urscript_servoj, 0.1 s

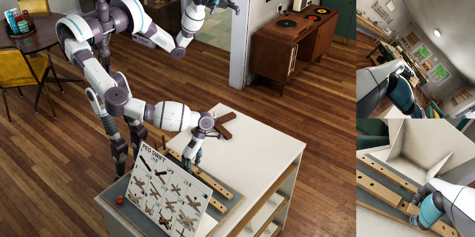R joints 80 15 -85 53 47 -105 135, 822 -172 36, 0 -1 -100, -11 -99 1, 28, tips 21 33 153, 34 81 154, 9 81 154. L joints 17 38 47 131 68 -71 79, 519 488 561, 68 -72 -12, -73 -68 -2, 119, tips 21 13 152, 30 -130 154, 6 -130 154. Torso joints 552. Base. Camera 1613 -1044 1329, -54 55 -64, 74 67 -6
servoj([1.3889, 0.2578, -1.4751, 0.9318, 0.8269, -1.8315, 2.3589]) # right
rq_move(196) # right
set_thumb([0.021, 0.033, 0.153]) # right
set_index([0.034, 0.081, 0.154]) # right
set_middle([0.009, 0.081, 0.154]) # right
servoj([0.2964, 0.6693, 0.8235, 2.2875, 1.1941, -1.2364, 1.3776]) # left
rq_move(0) # left
set_thumb([0.021, 0.013, 0.152]) # left
set_index([0.030, -0.130, 0.154]) # left
set_middle([0.006, -0.130, 0.154]) # left
set_torso([0.552])
set_base([0.000, 0.000, 0.0000])

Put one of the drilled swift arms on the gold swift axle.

servoj([1.3924, 0.2624, -1.4722, 0.9422, 0.8277, -1.8394, 2.3599]) # right
rq_move(231) # right
set_thumb([0.025, 0.068, 0.141]) # right
set_index([0.032, 0.065, 0.149]) # right
set_middle([0.008, 0.064, 0.148]) # right
servoj([0.2962, 0.6692, 0.8242, 2.2884, 1.1944, -1.2368, 1.3779]) # left
